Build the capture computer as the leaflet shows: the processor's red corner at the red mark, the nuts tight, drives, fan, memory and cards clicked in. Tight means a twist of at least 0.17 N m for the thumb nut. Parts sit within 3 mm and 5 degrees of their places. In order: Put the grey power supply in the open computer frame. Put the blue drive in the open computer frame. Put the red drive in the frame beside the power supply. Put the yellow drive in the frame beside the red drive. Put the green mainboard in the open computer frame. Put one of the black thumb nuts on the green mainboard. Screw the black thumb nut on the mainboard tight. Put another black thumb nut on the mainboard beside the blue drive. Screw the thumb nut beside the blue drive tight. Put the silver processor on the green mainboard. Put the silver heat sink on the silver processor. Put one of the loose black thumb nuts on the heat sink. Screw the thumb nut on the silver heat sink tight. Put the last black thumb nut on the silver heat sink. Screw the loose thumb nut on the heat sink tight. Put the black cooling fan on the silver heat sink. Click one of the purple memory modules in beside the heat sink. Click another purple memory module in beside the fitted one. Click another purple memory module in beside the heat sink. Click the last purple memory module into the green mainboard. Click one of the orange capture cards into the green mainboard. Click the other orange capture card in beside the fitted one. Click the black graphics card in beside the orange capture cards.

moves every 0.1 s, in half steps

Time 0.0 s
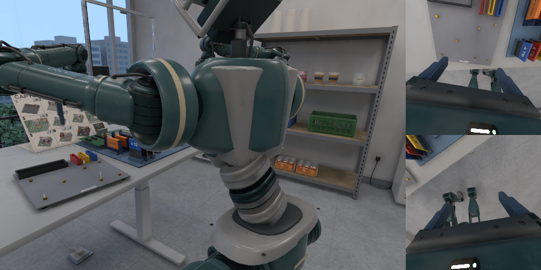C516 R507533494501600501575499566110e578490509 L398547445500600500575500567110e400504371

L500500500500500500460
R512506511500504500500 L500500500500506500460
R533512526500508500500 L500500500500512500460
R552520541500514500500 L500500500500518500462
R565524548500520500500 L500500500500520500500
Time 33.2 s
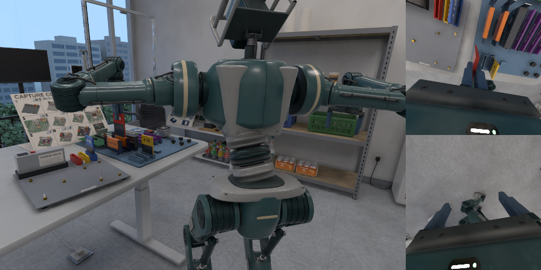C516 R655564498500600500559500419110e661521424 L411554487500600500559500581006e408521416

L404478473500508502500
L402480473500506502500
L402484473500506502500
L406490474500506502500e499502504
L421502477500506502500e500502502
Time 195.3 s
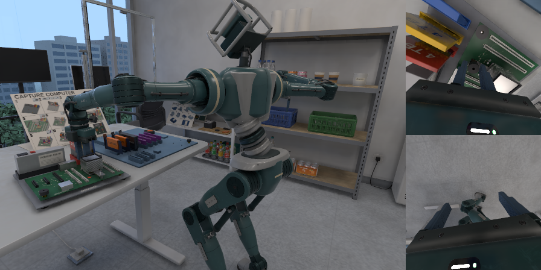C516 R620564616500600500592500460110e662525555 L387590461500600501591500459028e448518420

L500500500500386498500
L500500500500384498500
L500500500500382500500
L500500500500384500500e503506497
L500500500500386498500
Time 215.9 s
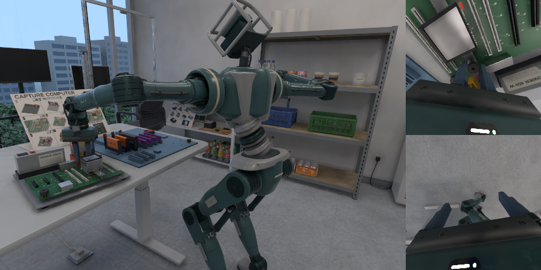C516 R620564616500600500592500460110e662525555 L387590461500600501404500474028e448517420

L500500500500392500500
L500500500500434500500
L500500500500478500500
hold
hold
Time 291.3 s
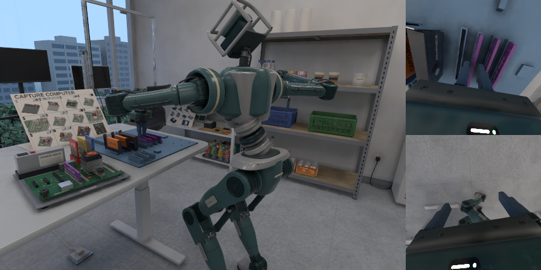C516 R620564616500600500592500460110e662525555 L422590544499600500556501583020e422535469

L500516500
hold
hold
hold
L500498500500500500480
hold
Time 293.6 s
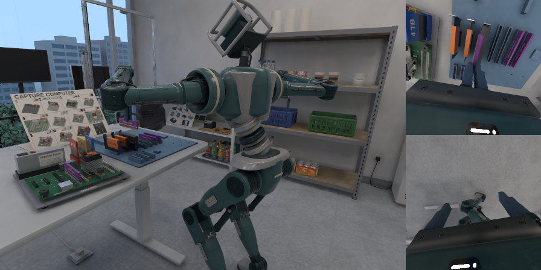C516 R620564616500600500592500460110e662525555 L413563513499600500558500581006e429525444

L464496381499506498500
L465496379498506500500
L465496379500506500500e563484424
L464496381500506500500e562490437
L464496381498504500500
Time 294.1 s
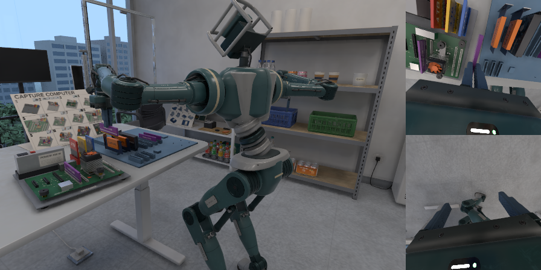C516 R620564616500600500592500460110e662525555 L403562480500600501563500578006e446520422

L463496378498504500500
L465498379498506500500
L466500383
L469502394498504500500e531498481
L477510416e519502488
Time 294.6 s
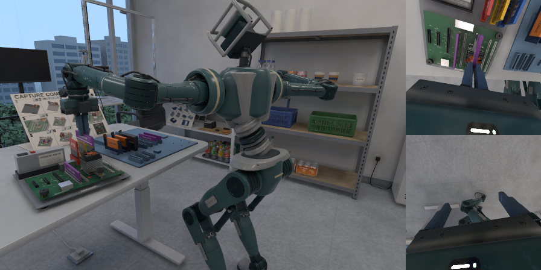C516 R620564616500600500592500460110e662525555 L395562449501600500566499575006e458517413

L481522440
L488538464
L493552478500500502500
L496552489
L499542496
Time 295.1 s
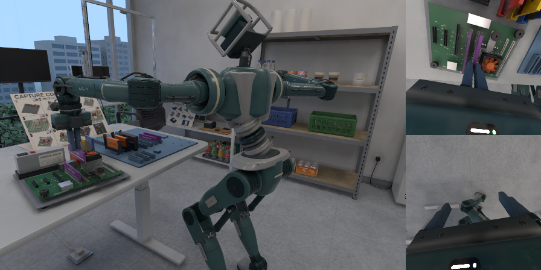C516 R620564616500600500592500460110e662525555 L392573441500600500566500575006e461517411

L500524500
hold
hold
hold
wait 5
L500516500500502500500
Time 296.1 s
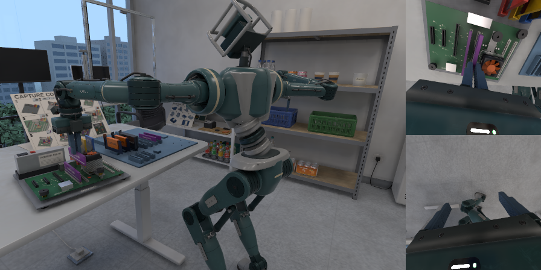C516 R620564616500600500592500460110e662525555 L392575441500600500566500575006e461517411

L500534500
L500538500
L500532500
L500518500
hold
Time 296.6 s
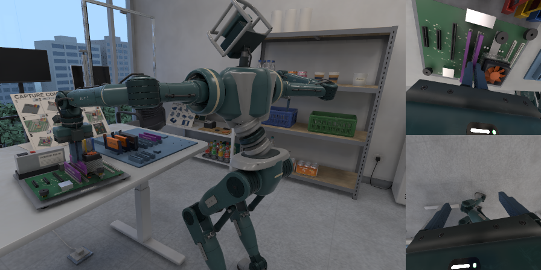C516 R620564616500600500592500460110e662525555 L392583441500600500567500575006e460518411

hold
hold
L500504502
L501508502500500502500
L502510500
L500510498
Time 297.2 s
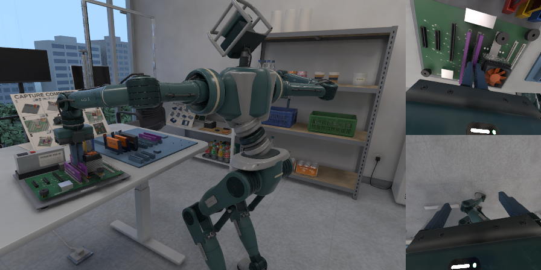C516 R620564616500600500592500460110e662525555 L392585441499600499567501575006e460517411

L500510500
L500510502
L500510500
L500510500e502508499
L500510500
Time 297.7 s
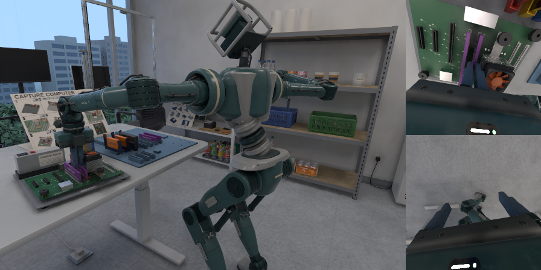C516 R620564616500600500592500460110e662525555 L392588441499600499567501575006e460518411

L500508500
L500510500
L500514500
L500518500
L500520500
L500524500
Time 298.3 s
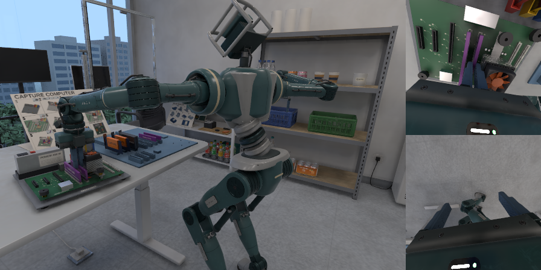C516 R620564616499600500592500460110e662525556 L392588441499600499567501575006e460519411

L500526500
hold
hold
L500518502
L500514502
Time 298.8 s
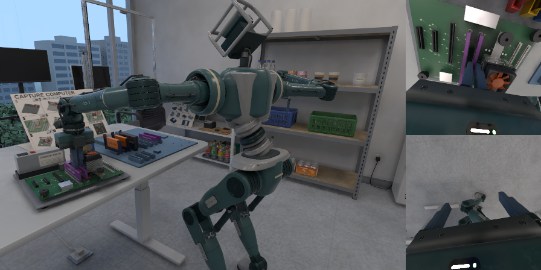C516 R620564616499600500592501460110e662525555 L392588441498600499566501575006e460519412

L500508502
L500504500
L500502502
L500500502
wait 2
L500500500500500500510
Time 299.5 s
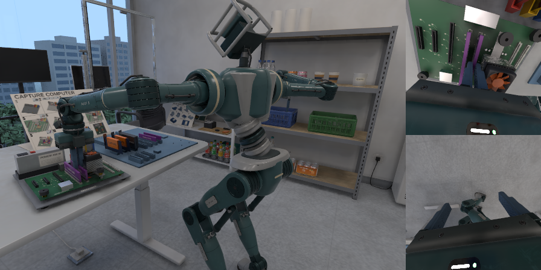C516 R620563616500600500592500460110e662525556 L392588441499600500567501575006e460518411

L500498500500500500506
hold
L500496500
L502478500
L502456500
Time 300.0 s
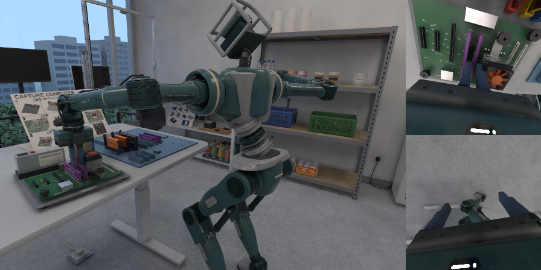C516 R620563616500600500592500460110e662525556 L392585441499600500567501575011e461518411

L502446500
L500448500
L498456500
L500466500
L500480500
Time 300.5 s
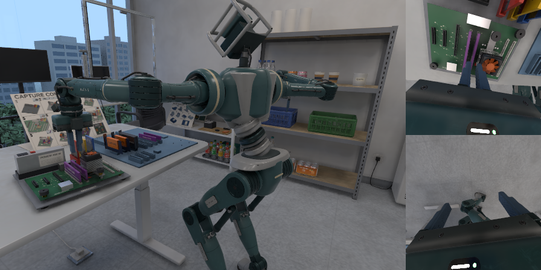C516 R620564616500600500592500460110e662525556 L392573441499600500567501575012e461517411

hold
hold
hold
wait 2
R500490500e500486500 L500492500e500498498
R500478500e500474500 L500478500e502484499
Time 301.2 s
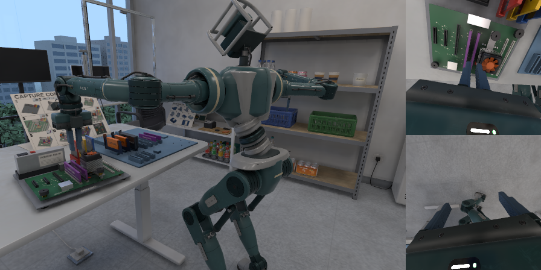C516 R620562616500600500592500460110e662524556 L392571441499600500567501575012e461517411

R500474500e500470500 L500474500e502472499
R500480500e500480500 L500480498e502480499
L500490500
hold
hold
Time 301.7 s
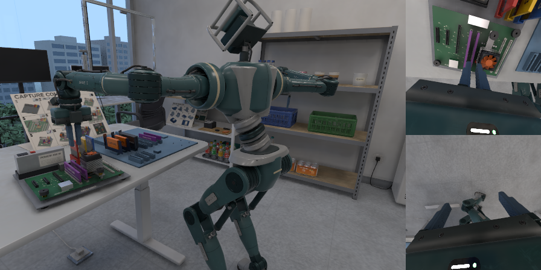C516 R620559616500600500592500460110e662520555 L392568441499600500567501575012e462513411

hold
hold
L508502527500500502508
L516506553
L522506571500498500500
L527508585
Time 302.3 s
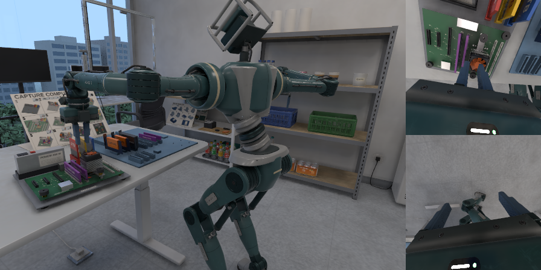C516 R620559616500600500592500460110e662520555 L395568451498600499566502575020e460513411

L530508598500496498500
L532508606
L536510615500496500500
L536510615502496500500
L536510615502494499500
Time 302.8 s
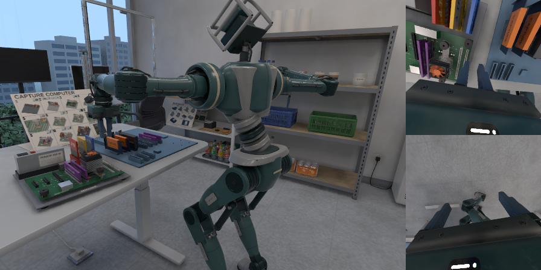C516 R620558616500600500592500460110e662520555 L404571477498600499564502577020e449514419

L536510615
L536510615500496498500
L538510616500494498500
L536512615502494500500
L537512614502496500500e445516592
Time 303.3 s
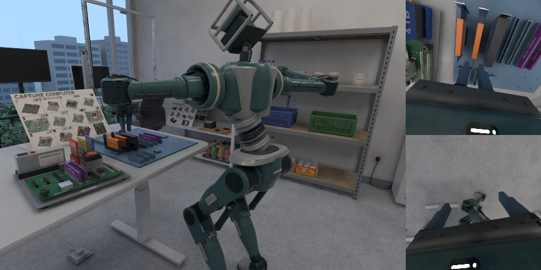C516 R620558616500600500592500460110e662520555 L415574512499600499559501580020e431520439

L535512611500496498500
L532512608500496500500
L531522596502496500500
L529528585
L522530571502498499500
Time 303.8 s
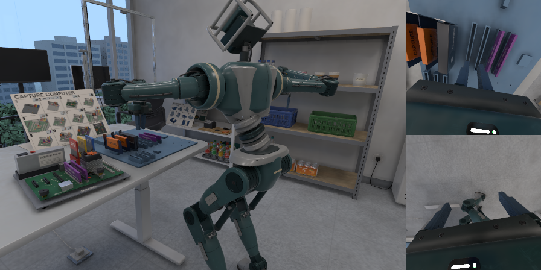C516 R620558616500600500592500460110e662520555 L424579540499600500557501582020e422525465

L519528560
L514524546
L512520536500500500500
L506510520
hold
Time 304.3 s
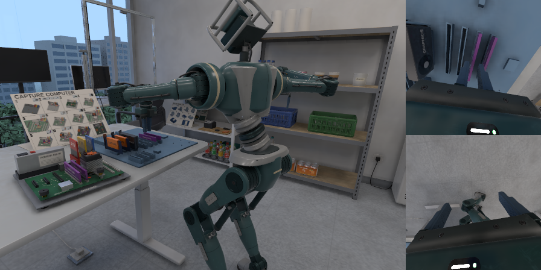C516 R620559616500600500592500460110e662520555 L427585552500600499556501583020e421529477

L500500500
hold
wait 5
L498516500500500502500
L499534498
L500538498500498502500
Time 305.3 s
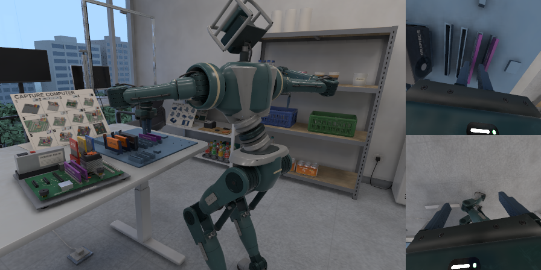C516 R620559616500600500592500460110e662520555 L427589551499600499556501583020e421530477

L500528500e500502500
L500516500
hold
hold
hold
L500500500500502500480
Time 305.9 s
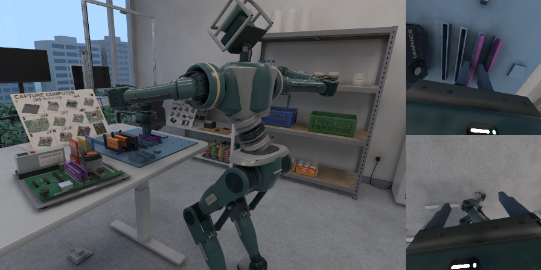C516 R620558616500600500592500460110e662520555 L427592551498600500555501583020e421531477

hold
L500500500500500500500
hold
hold
hold
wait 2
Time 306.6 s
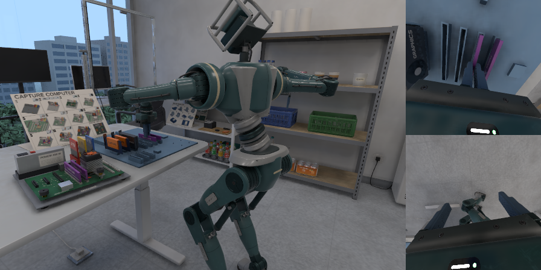C516 R620559616500600500592500460110e662520555 L427592551498600500556501583006e421531477

L500478500
L500456498
L497442493
L495436486
L493438468
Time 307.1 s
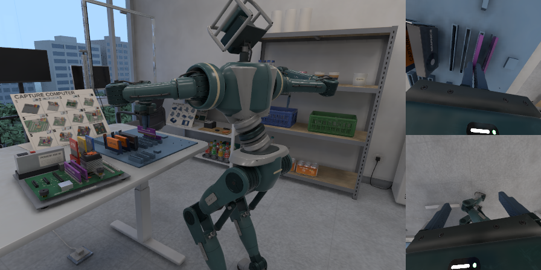C516 R620559616500600500592500460110e662520555 L427581550498600500556501583006e421526475

L490446448500502500500
L484452426
L483456414498504500500
L481468407498504500500
L479476405500504498500
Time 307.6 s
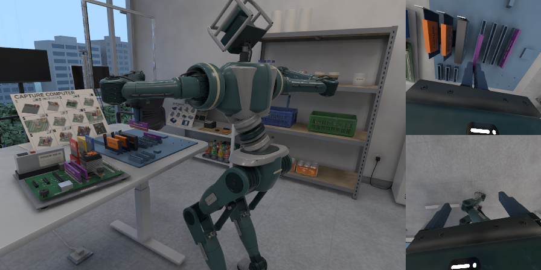C516 R620559616500600500592500460110e662520555 L422568527498600500558501581006e424521455

L480486401499504498500
L478494400498504500500
L478498400498504500500
L478498400500506500500
L479498398500506500500
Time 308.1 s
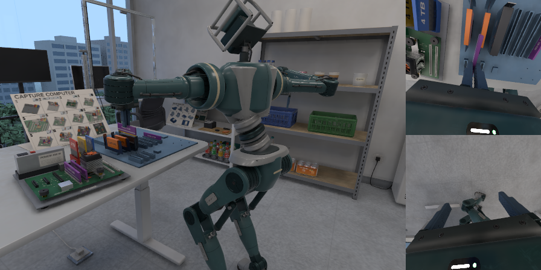C516 R620558616500600500592500460110e662520555 L416566499499600500562500578006e438517430

L479496398498504500500
L479496398498504500500e563492441
L478498400500504500500e563498449
L478498400500504500500
L480500403
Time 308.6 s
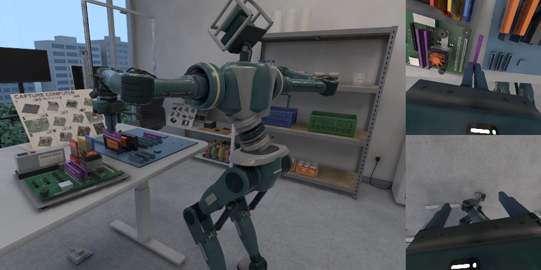C516 R620558615500600500592500460110e662520555 L410565472500600500565500576006e456515414

L484510420498502500500
L487522441
L492538463500502500500
L495550476
L497548487
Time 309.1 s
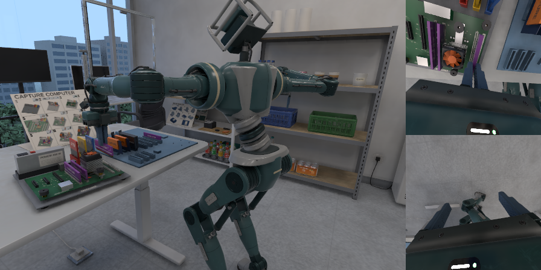C516 R620558616500600500592500460110e662520555 L408573460500600500566500575006e464513410

L497540493
L499522496
L500508500
hold
hold
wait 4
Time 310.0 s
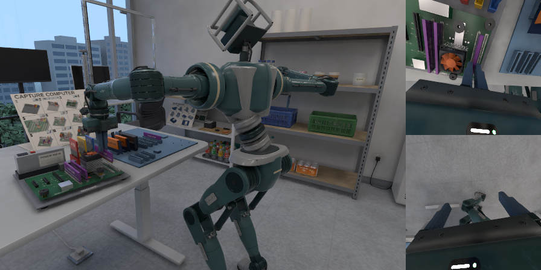C516 R620558616500600500592500460110e662520555 L408579459500600500566500575006e464513410

hold
L500502500
L500506498
L500510498
L500510498
L500510500
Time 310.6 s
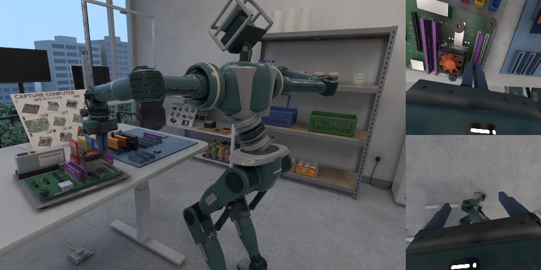C516 R620558616500600500592500460110e662520555 L408581458500600500566500575006e463513410

L500510500
L500510500
L500510500e498506501
L500510500498502501500e500508498
L500510500
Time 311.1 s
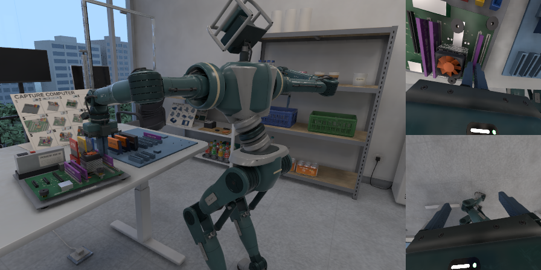C516 R620558616500600500592500460110e662520555 L408584458499600499567501574006e463514410

L500510500500500500500
L500512500
L500510500
L500510500
L500510500
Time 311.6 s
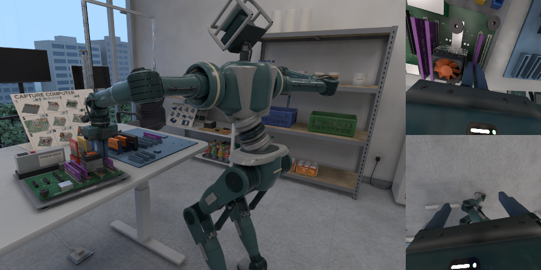C516 R620559616500600500592500460110e662519555 L408587458500600500566501575006e462514410

L500510500
L500510500
L500508500
L500508500
L500512500
L500516500
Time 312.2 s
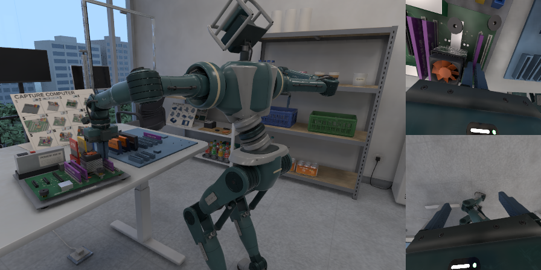C516 R620559616500600500592500460110e662519555 L408588458499600499566501575006e462514410

L500520500
L500522500
L498524500
L498526500
hold
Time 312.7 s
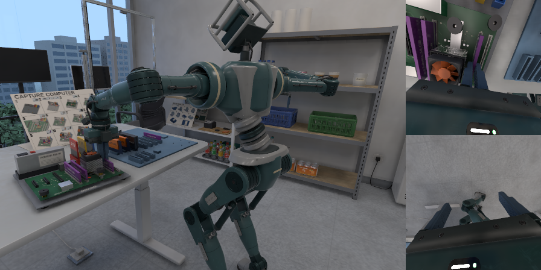C516 R620559616499600500592501460110e662519555 L408589458499600499566501575006e462513411

L500520500
L500514500
L500510500
L500504500
L500500500
hold
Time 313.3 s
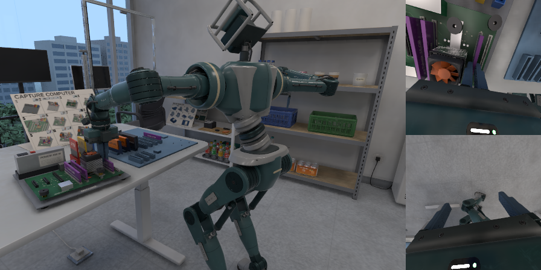C516 R620558615500600500592500460110e662520555 L408589458499600500566501575006e462513410

hold
L500500500500500500510
L500500500500500500506
hold
L497496497
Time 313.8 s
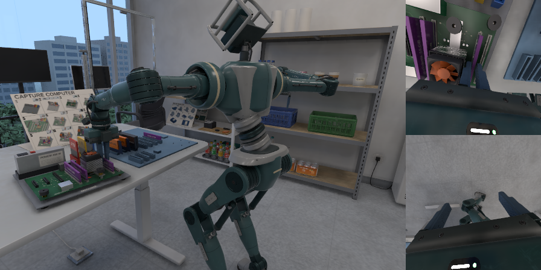C516 R620558616500600500592500460110e662519555 L408589459499600500567501575011e462513410

L499472498
L498444500
L502434509
L504438517e500506500
L510456535
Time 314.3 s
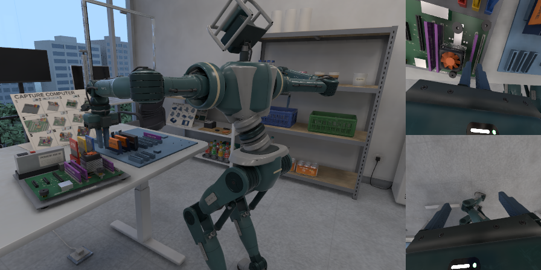C516 R620559615500600500592500460110e662520555 L408575461499600500566501575012e463513410

L514476555
L519494578500498500500
L524504598500496498500
L527506605500496498500
L527506605500496500500
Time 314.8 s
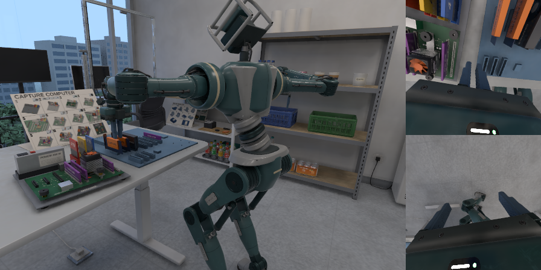C516 R620558616500600500592500460110e662520555 L414573482500600500565501576012e451515417

L527506605500496500500
L525506604500496498500
L525506604502494499500
L525506604502494500500
L525506603500496500500
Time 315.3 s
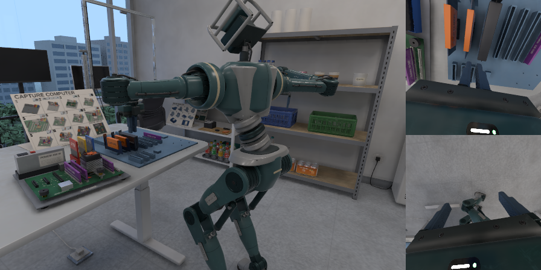C516 R620558615500600500592500460110e662520555 L421575514500600499561501579012e432519438

L527508605500496498500e448510597
L527512605502496500500e459508597
L525514604502496500500e466512599
L524524598500496498500e476520601
L523528594500496500500e484518595
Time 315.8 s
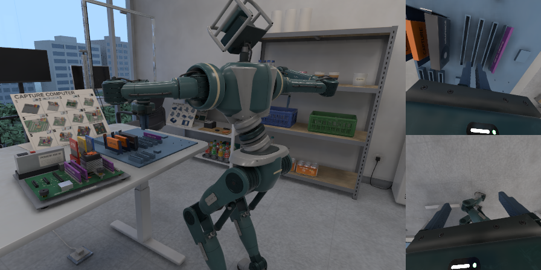C516 R620558616500600500592500460110e662520556 L428580542501600499558501582012e422523466

L520526581
L518524570502498500500
L513520557
L510514544
L505506522
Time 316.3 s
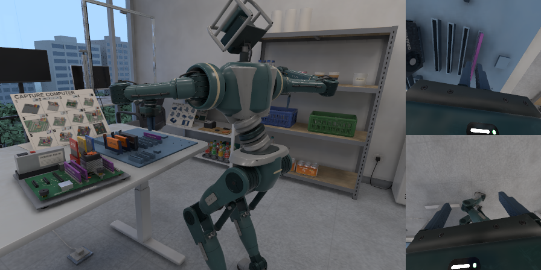C516 R620559616500600500592500460110e662520555 L432585558500600499557500582012e421527484

L503502507
hold
hold
L500500500500500500508
hold
hold
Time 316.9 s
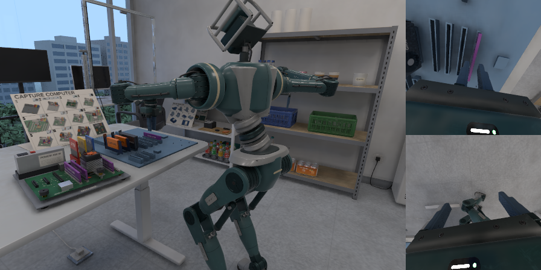C516 R620558616500600500592500460110e662520555 L432585559500600500556500583020e421527485

hold
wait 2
L498518500500498500500
L498534500500498502500
L498536500
L500528500
